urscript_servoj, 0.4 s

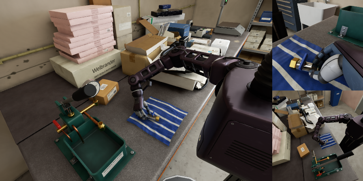R joints 82 40 -113 82 139 -75 -64, 374 -130 25, -58 -10 -81, -17 98 0, 15, tips 14 26 104, 18 52 104, 3 56 106, -10 49 103, -23 51 92. Torso joints 725. Camera 149 293 571, 45 -65 -62, -84 -54 -4
servoj([1.4241, 0.7045, -1.9668, 1.4336, 2.4265, -1.3090, -1.1246])
rq_move(207)
set_thumb([0.014, 0.026, 0.104])
set_index([0.018, 0.052, 0.104])
set_middle([0.003, 0.056, 0.106])
set_ring([-0.010, 0.049, 0.103])
set_little([-0.023, 0.051, 0.092])
set_torso([0.725])

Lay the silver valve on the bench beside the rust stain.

servoj([1.4354, 0.7080, -1.9610, 1.4377, 2.4285, -1.3182, -1.1165])
rq_move(198)
set_thumb([0.014, 0.024, 0.104])
set_index([0.018, 0.054, 0.104])
set_middle([0.003, 0.059, 0.106])
set_ring([-0.010, 0.052, 0.103])
set_little([-0.023, 0.053, 0.092])
